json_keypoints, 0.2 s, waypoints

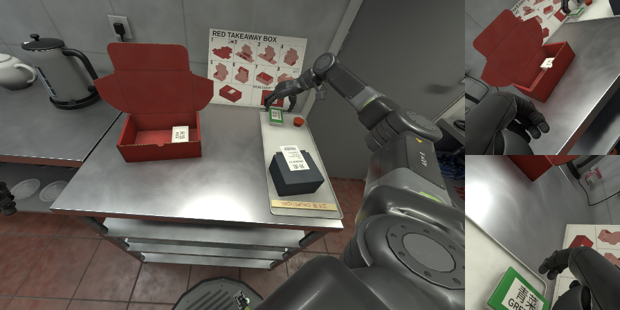R 545 -579 868, 20 -17 -97, 63 77 0, 77, tips 15 1 124, 24 93 125, 6 93 125, -10 40 66, -21 39 60. L 412 198 974, 8 -11 -99, -57 81 -14, 32, tips 15 -23 124, 21 -70 125, 4 -71 125, -13 -71 121, -27 -73 109. Base. Head -33 41. Camera 135 -47 1274, 52 -41 -75, -54 -84 8
{"right": {"points": [520.9, -558.7, 984.2, 514.0, -616.2, 868.4, 575.7, -541.1, 868.2], "thumb": [15.1, 0.7, 124.3], "index": [23.7, 92.8, 125.4], "middle": [6.4, 93.0, 125.2], "ring": [-9.9, 40.4, 66.2], "little": [-21.5, 38.9, 59.7]}, "left": {"points": [401.5, 211.8, 1092.5, 396.7, 219.3, 970.0, 426.4, 177.3, 977.3], "thumb": [14.5, -23.4, 124.1], "index": [20.7, -70.2, 124.9], "middle": [4.2, -70.6, 125.0], "ring": [-12.6, -70.6, 121.5], "little": [-27.3, -73.0, 109.0]}, "base": [0.0, 0.0, 0.000], "head": [-0.576, 0.724]}

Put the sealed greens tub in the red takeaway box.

{"right": {"points": [520.8, -559.2, 952.4, 513.8, -616.8, 836.5, 576.0, -541.1, 836.6], "thumb": [15.2, 0.2, 124.3], "index": [23.7, 93.1, 125.4], "middle": [6.3, 93.4, 125.2], "ring": [-9.9, 40.6, 66.1], "little": [-21.3, 38.8, 59.8]}, "left": {"points": [401.4, 211.8, 1092.6, 396.6, 219.3, 970.0, 426.6, 177.0, 977.5], "thumb": [14.6, -23.1, 124.2], "index": [20.7, -70.4, 124.9], "middle": [4.2, -69.9, 124.9], "little": [-27.3, -72.8, 109.0]}, "base": [0.1, 0.1, 0.000]}
